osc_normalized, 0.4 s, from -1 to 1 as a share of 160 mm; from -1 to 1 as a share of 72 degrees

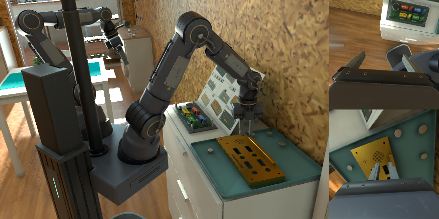R 396 -415 894, 1 0 -100, 65 -76 0, 26. L 336 212 1123, 27 -15 -95, -50 -86 0, 110. Base. Camera -556 -874 1493, 66 62 -43, 66 -75 -7

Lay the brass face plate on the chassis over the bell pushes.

[-0.121, -0.407, -0.016, -0.002, 0.008, 0.147, 0.53, 0.000, -0.002, 0.000, 0.000, 0.000, 0.000, -1.00, 0.000, 0.000, 0.000]
